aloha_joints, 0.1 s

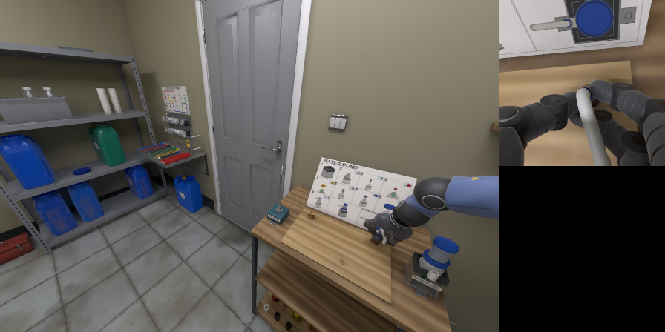R joints 112 25 -124 105 -47 -13 -96, 882 -44 63, 47 15 -87, -7 -98 -20, 0, tips 0 -11 173, 15 17 177, -15 -3 174. Torso joints 571. Base. Camera 129 54 640, 70 57 -42, 63 -78 -1
[1.950, 0.443, -2.156, 1.828, -0.826, -0.221, -1.683, 0.00, 0.000, -0.011, 0.173, 0.015, 0.017, 0.177, -0.015, -0.003, 0.174, 0.571, 0.000, 0.000, 0.000]

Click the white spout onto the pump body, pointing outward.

[1.979, 0.450, -2.139, 1.837, -0.850, -0.195, -1.674, 0.00, 0.000, 0.013, 0.160, 0.015, -0.010, 0.165, -0.015, -0.019, 0.165, 0.571, 0.000, 0.000, 0.000]
